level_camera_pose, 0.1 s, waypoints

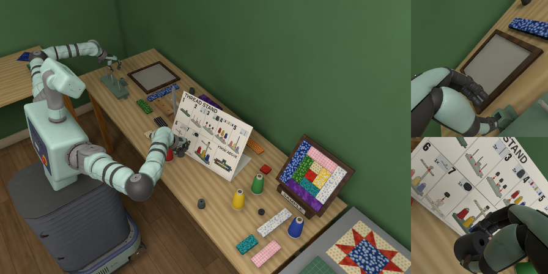R -109 1115 968, 0 100 -1, 71 1 70, 28, tips 13 19 104, 20 60 105, 5 60 105. L -548 1136 1655, 0 100 0, -79 0 -62, 27, tips 13 -20 105, 20 -59 106, 5 -59 105. Base. Camera 1287, 0 72 69, 100 -1 0
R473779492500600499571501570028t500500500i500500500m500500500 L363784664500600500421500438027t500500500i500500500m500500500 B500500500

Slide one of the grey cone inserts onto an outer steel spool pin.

R465779505500600500570500571014t501515496i499491498m499493497 L363784664500600500421500439027i501501499 B500501500
